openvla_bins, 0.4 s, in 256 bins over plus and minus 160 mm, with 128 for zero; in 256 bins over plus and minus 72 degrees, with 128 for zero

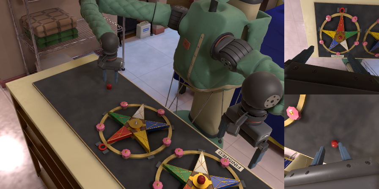R -157 -74 1304, -5 78 62, -99 -12 7, 44. L 264 152 738, -6 78 63, -49 -57 66, 110. Camera 842, 6 -78 -63

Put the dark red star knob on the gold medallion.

123 133 142 128 123 125 102 128 129 128 128 128 128 255
